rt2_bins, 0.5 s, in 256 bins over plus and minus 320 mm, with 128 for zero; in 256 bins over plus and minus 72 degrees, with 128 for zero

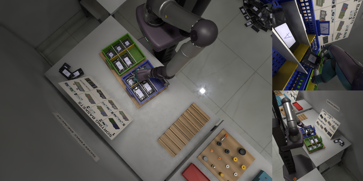R 269 197 847, 11 -71 -69, 99 15 0, 30, tips 15 17 108, 16 78 109, 7 45 62, -10 43 56, -22 42 51. Base. Camera 418 472 1972, -7 -15 -99, -89 45 0

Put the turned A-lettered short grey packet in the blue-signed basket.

0 128 128 120 128 128 128 215 128 128 128 128 128 128 128 128 128 128 128 128 128 128 128 128 128 128
